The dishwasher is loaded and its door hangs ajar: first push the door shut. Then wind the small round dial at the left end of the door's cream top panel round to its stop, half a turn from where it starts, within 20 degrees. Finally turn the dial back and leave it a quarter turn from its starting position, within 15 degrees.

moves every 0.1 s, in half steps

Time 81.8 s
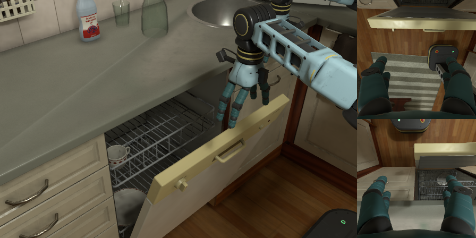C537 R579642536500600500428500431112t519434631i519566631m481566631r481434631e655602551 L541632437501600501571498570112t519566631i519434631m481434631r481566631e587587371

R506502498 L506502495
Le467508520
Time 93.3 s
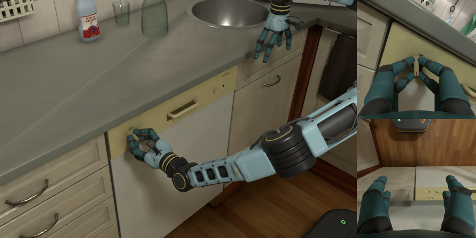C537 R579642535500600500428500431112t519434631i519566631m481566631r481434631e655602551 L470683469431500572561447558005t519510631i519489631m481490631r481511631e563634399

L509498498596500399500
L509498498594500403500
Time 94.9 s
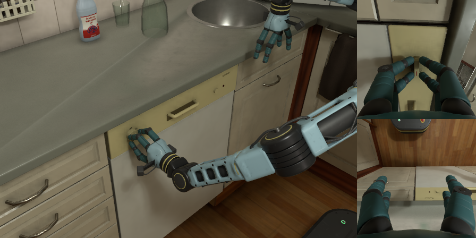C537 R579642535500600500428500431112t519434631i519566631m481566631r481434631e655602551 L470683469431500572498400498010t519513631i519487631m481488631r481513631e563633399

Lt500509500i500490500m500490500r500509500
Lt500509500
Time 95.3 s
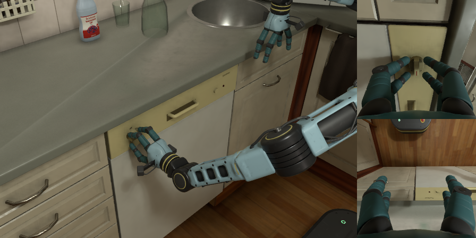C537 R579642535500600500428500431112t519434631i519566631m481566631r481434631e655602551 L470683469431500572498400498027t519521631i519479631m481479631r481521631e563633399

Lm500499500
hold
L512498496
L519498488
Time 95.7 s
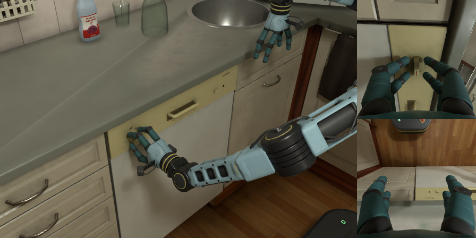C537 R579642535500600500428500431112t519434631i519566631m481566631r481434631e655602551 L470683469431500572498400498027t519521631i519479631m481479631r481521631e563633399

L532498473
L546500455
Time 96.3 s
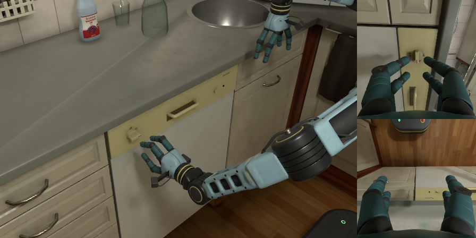C537 R579642535500600500428500431112t519434631i519566631m481566631r481434631e655602551 L482683457430500572498400499027t519522631i519479631m481479631r481522631e567625388

L569500432
L554498449
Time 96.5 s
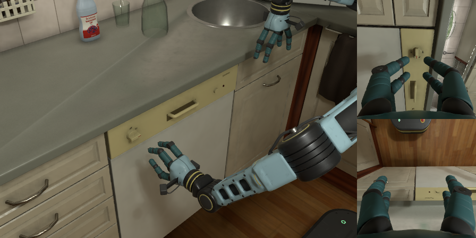C537 R579642535500600500428500431112t519434631i519566631m481566631r481434631e655602551 L487683451430500572498400499027t519522631i519479631m481479631r481522631e568622384

L536498465
hold
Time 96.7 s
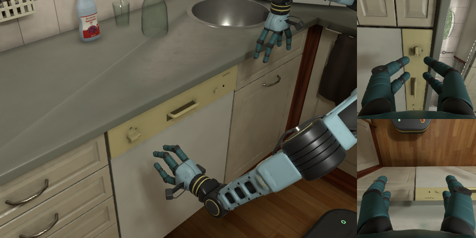C537 R579642535500600500428500431112t519434631i519566631m481566631r481434631e655602551 L490683448430500572498400499027t519522631i519479631m481479631r481522631e569619383

L512500493
L508500497
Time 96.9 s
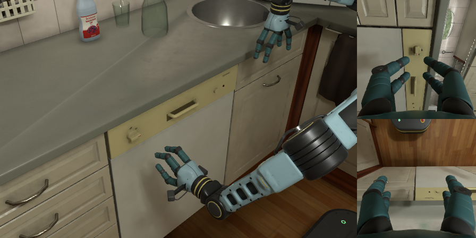C537 R579642535500600500428500431112t519434631i519566631m481566631r481434631e655602551 L491683447431500572498400498027t519522631i519479631m481479631r481522631e569619383

hold
hold
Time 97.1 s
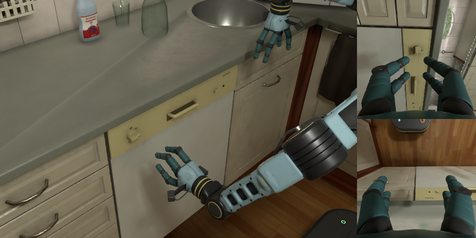C537 R579642535500600500428500431112t519434631i519566631m481566631r481434631e655602551 L491683447431500572498400498027t519522631i519479631m481479631r481522631e569619383

hold
hold
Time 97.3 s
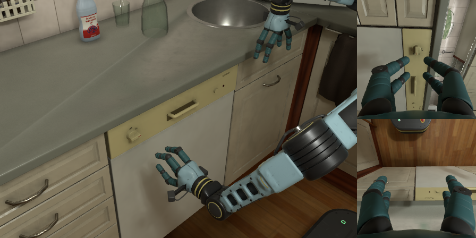C537 R579642535500600500428500431112t519434631i519566631m481566631r481434631e655602551 L492683447431500572498400498027t519522631i519479631m481479631r481522631e569619383

hold
hold
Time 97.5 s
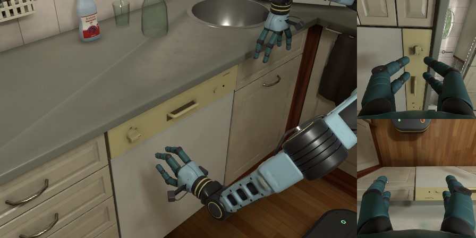C537 R579642535500600500428500431112t519434631i519566631m481566631r481434631e655602551 L492683447431500572498400498027t519522631i519479631m481479631r481522631e569619383

hold
hold
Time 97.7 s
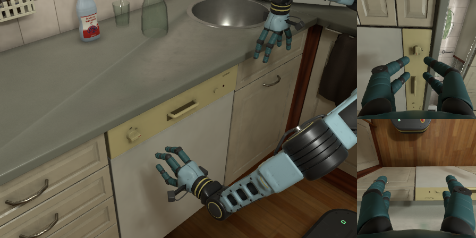C537 R579642535500600500428500431112t519434631i519566631m481566631r481434631e655602551 L492683447431500572498400498027t519522631i519479631m481479631r481522631e569619383

done
